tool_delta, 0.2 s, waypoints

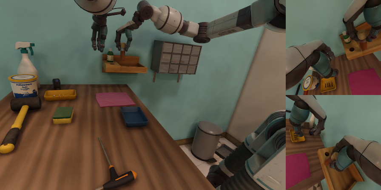R -119 67 985, 0 100 -1, -91 1 42, 20, tips 21 36 153, 29 79 154, 6 73 155. L -237 72 868, -1 100 1, 54 1 -84, 44, tips 21 -26 153, 30 -90 155, 5 -90 155. Base. Camera 356, 4 35 93, 99 -11 0

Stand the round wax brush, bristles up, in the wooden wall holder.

R511543505499500500485t503532489i499476491m501492496 L466544506499501513499t500501500i500500500m500500500 B500500500
